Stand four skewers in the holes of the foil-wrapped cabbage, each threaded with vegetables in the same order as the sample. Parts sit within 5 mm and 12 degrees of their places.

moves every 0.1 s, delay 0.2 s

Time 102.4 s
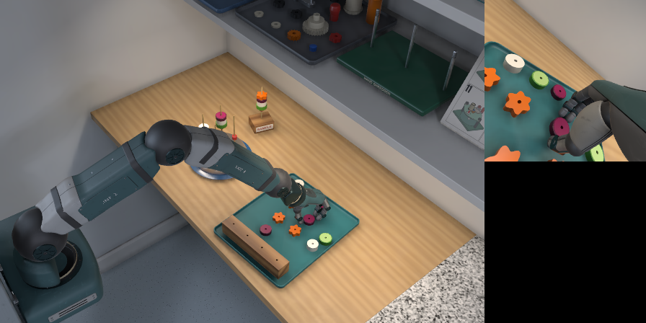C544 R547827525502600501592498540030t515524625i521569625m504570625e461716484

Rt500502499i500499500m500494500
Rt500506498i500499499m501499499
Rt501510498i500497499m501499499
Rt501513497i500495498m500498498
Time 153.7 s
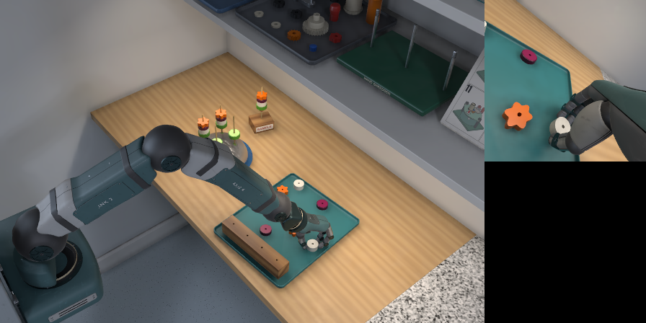C544 R548827502502600500596498527024t515526625i522564626m504565626e461711473

Rt501510498i499494498
Rt501511498i500493498m501496499
hold
hold
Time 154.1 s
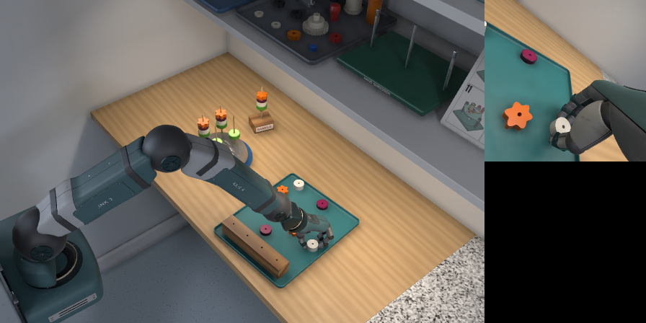C544 R548827502502600500596498527022t515527624i521563626m504565625e461711473

hold
R500493500t500508498m500497499
R499484501i499495499
R495478507500499500500t500507498
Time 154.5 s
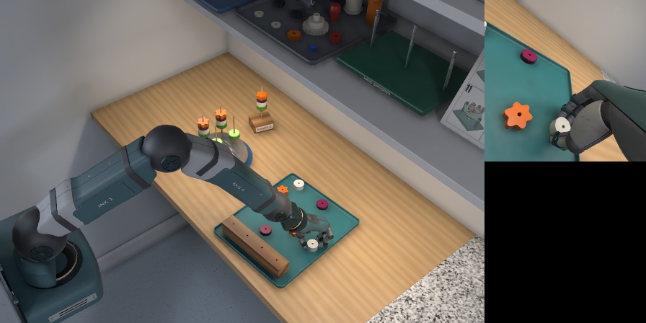C544 R548827502502600500596498527021t515527625i522563626m504564625e461711473

R490476516500497500500t500506498i500496499m500498499
R483476528500494500500
R477477537500492500500
R474477542500492500500t501506499
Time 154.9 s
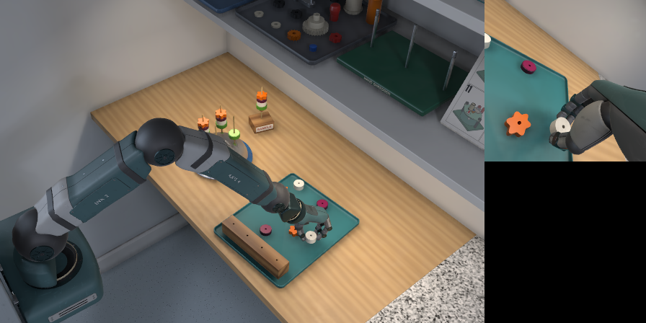C544 R545818506502600501595498530022t515527624i521563626m504564625e456704475

R473477543500491500500
R473477544500491500500i499497499
R473477544500491501500t501505499
R473477545500491501500
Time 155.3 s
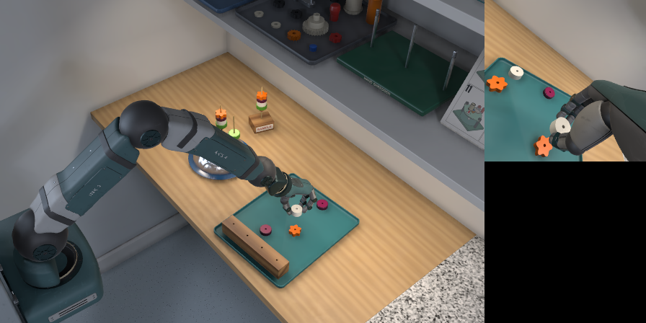C544 R534808523503600501591497542022t515526624i522563626m504564625e447697481

R472477544500491500500t500505499
R472476544500491500500m500499500
R472477544500491500500
R473477544500491500500
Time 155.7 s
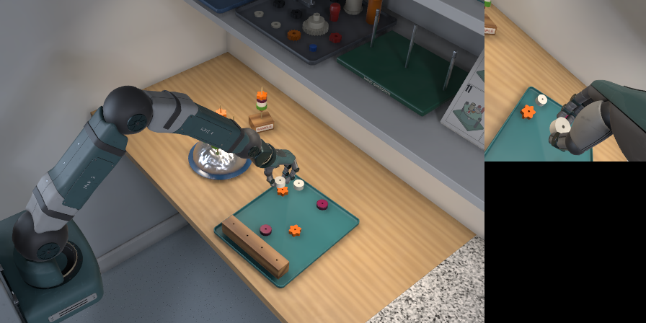C544 R523798541502600501584498554022t515526624i521563626m504564625e439692485

R473477544500492500500
R473476544500492501500
R472477544500491501500
R472477544500491500500
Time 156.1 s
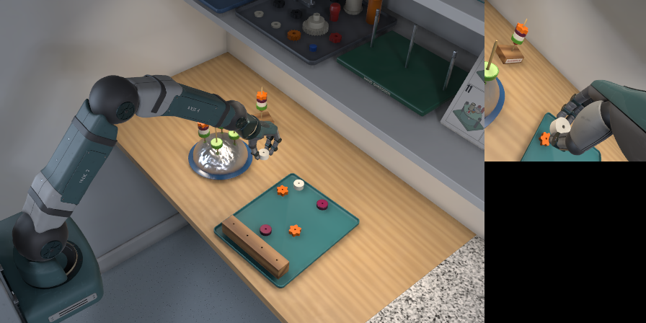C544 R512788559502600501577498564023t515526624i521563626m504565626e433690490

R472477544501492500500
R473478543501492500500
R475479540500492500500
R480484531500494500500
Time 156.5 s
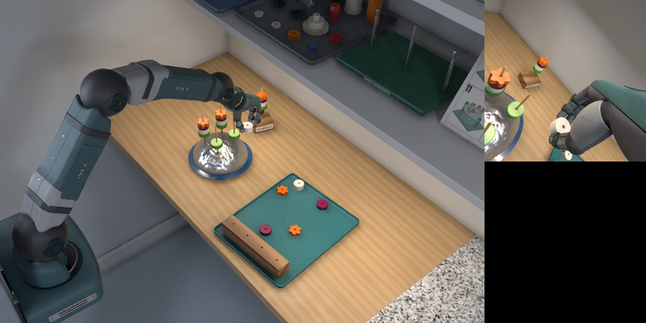C544 R501779578501600501568498573023t515526624i521563626m504565626e428690495

R487490520501497500500
R493496510
hold
R499501501500500500500
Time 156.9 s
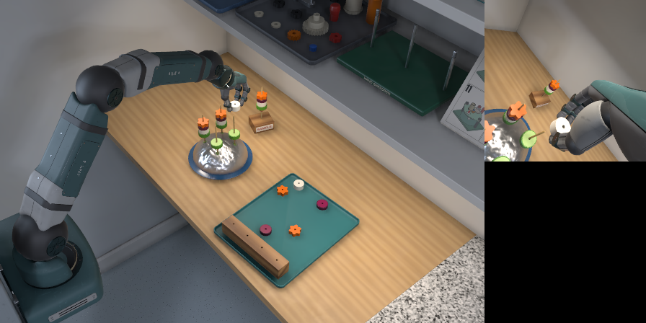C544 R494773589501600502562498578023t515526624i521563626m504565626e426691498

hold
R500500500
hold
R500501499
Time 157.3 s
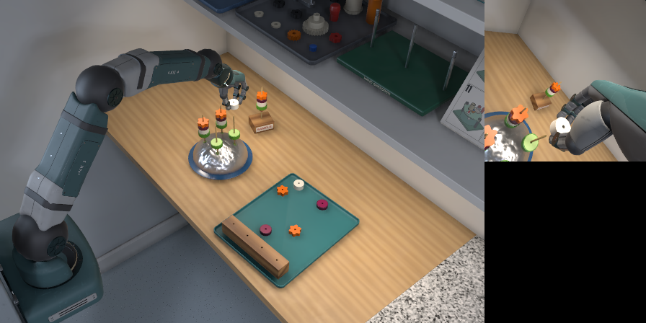C544 R494773589501600502562498578023t515526624i521563626m504565626e426692498

R500510499
R500518500
R500519500
R499515500
R499512499
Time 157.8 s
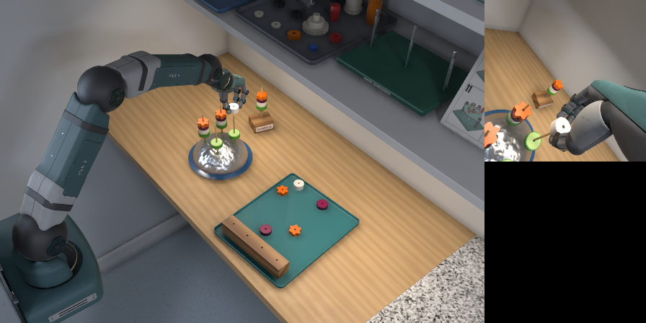C544 R494779589501600502562498578023t515526624i521563626m504565626e427693500

R500513500
R501519500
R501526501
R500532501
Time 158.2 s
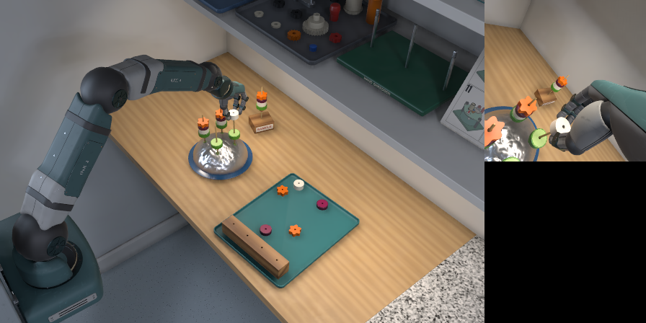C544 R494785589501600502562498578023t515526624i521563626m504565626e429695501

R500532501
R500524500
R500514500t500504499i500498499
R500506500t500501500i500499500m500499500
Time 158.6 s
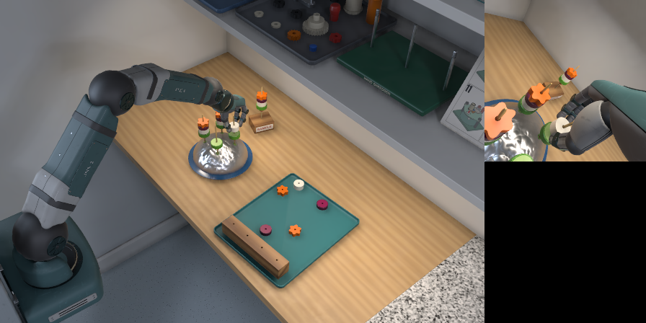C544 R494797590501600502562498578023t515526624i521563626m504565626e431700505

Rt500499500i500501500m500501500
R500501500t500497500i500503500m500503500
Rt500495500i500505500m500506500
Rt500495500i500507500m500506500
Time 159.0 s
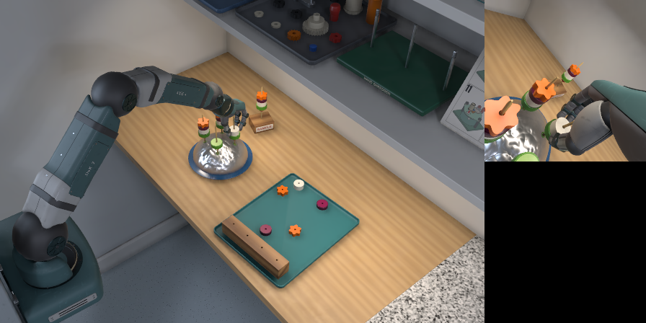C544 R494799590501600502562498578026t515525624i521565626m504566626e432701505

Rt500499500i500505500
R500498500m500501500
R500491500
R500483500
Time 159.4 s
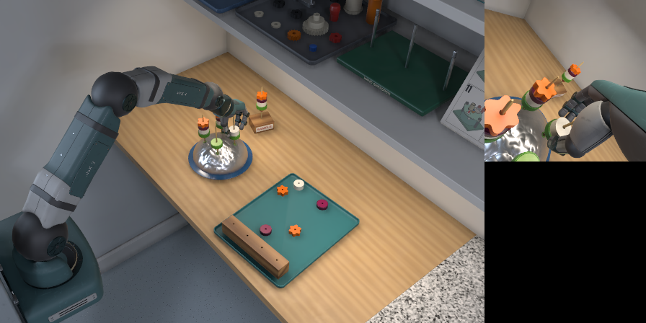C544 R494799590501600502562498578035t515522624i521572626m504572626e432701505

R501471499
R504464497
R510472493499501500500
R518488488499502499500
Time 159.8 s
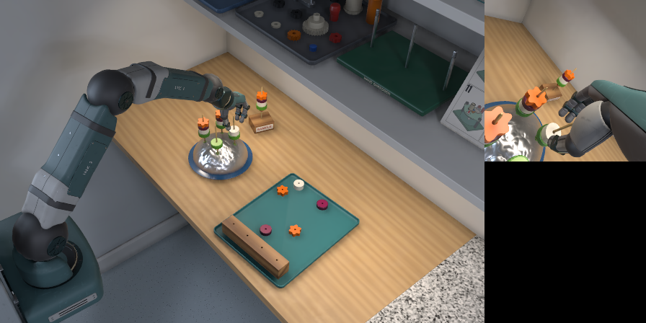C544 R495788589502600502562498578034t515522624i521572626m504571626e430696502

R527507483498501497500
R534521479497499495500
R538529477496498494500
R539531476496498494500
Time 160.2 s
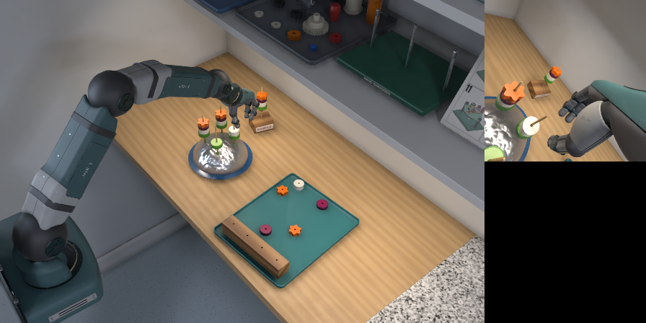C544 R505789583505600499563498578034t515522624i521572626m504571626e433698500

R539531475496498494500
R539531475496498494500
R539531475495498494500
R539531475495498494500
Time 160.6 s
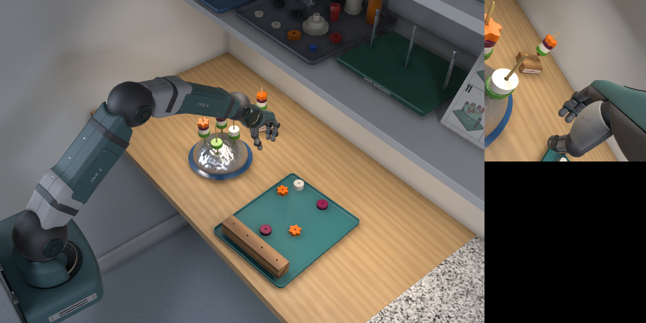C544 R521802572514599493560497580034t515522624i521572626m504571626e443706500

R538530475496499495500
R536528477497500496500
R528521482498501497500
R518514488499502499500
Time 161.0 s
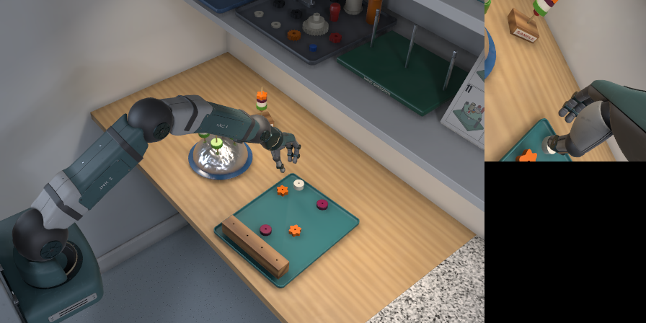C544 R537815562520597487559498581034t515522624i521572626m504571626e452717499

R509507494
R503503498
hold
hold
